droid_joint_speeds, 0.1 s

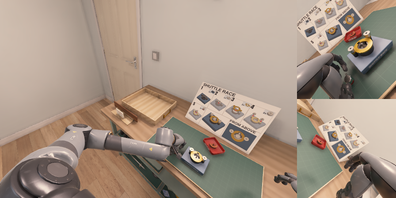R joints 25 107 -68 129 -20 -27 107, 492 -318 925, 31 -7 -95, 93 22 29, 62, tips 16 7 124, 27 86 125, 6 86 125, -13 40 66. L joints 33 53 -64 117 21 -59 57, 517 89 830, -1 1 -100, -93 36 2, 19, tips 18 -22 108, 26 -71 109, 6 -44 75, -13 -40 67. Torso joints 668. Camera 127 44 1440, 71 41 -57, 50 -87 0

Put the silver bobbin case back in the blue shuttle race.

[0.00, 0.00, 0.00, 0.00, 0.01, 0.00, -0.01, 0.35, 0.000, 0.000, 0.000, 0.000, 0.000, 0.000, 0.000, 0.000, 0.000, 0.000, 0.000, 0.000, 0.00, 0.00, 0.00, 0.00, 0.00, 0.00, 0.00, 0.80, -0.002, -0.011, 0.004, 0.001, 0.011, 0.000, 0.000, 0.000, 0.000, 0.000, 0.000, 0.000, 0.000]
